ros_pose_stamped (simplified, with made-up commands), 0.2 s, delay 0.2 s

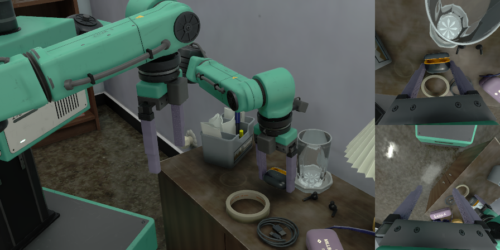R 414 -29 216, 0 0 -100, 0 100 0, 80. L 547 198 41, 3 10 -99, 94 -34 -1, 62. Camera 728 -545 573, -41 79 -46, 90 44 -7
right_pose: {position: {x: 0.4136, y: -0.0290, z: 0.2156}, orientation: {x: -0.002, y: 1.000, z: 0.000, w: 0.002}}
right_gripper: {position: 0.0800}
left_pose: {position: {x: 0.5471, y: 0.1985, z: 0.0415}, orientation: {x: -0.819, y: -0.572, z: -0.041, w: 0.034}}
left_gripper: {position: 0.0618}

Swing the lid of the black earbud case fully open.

right_pose: {position: {x: 0.4087, y: -0.0014, z: 0.1981}, orientation: {x: -0.063, y: 0.995, z: 0.008, w: 0.079}}
left_pose: {position: {x: 0.5350, y: 0.1968, z: 0.0626}, orientation: {x: -0.615, y: -0.782, z: -0.059, w: 0.077}}
left_gripper: {position: 0.0520}
